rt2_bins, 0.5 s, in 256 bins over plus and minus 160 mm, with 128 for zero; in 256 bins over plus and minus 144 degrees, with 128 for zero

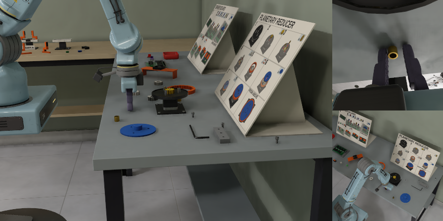R 454 -99 16, 0 0 -100, 2 -100 0, 22. Camera 469 -1267 349, 8 95 -29, 100 -9 -2

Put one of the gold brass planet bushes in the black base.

0 128 128 128 128 128 128 255
